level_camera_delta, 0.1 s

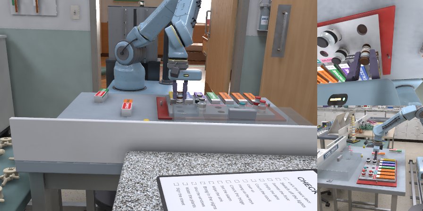R 68 269 975, 0 99 -11, -100 0 -7, 20. Base. Camera 1189, 1 30 95, 100 -3 0

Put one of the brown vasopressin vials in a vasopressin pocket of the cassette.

R501502501500500500498 B500500500
